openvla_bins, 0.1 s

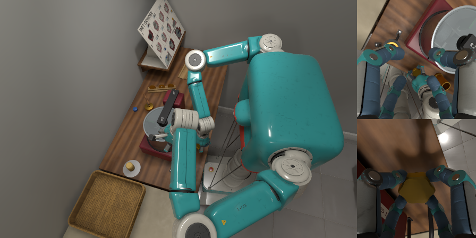R 118 147 1059, -3 57 82, 2 82 -57, 37, tips 0 -24 122, 25 0 122, 0 26 122, -25 0 122. L -30 87 752, -23 38 89, -86 -51 0, 46, tips 0 30 123, 30 0 123, 0 -30 123, -30 0 123. Base. Camera 1885, -5 -52 -85

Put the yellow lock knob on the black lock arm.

129 114 118 123 105 113 43 128 128 128 128 128 128 128 128 128 128 128 128 128 128 128 128 128 128 93 128 128 128 128 128 128 128 128 128 128 128 128 128 128 128
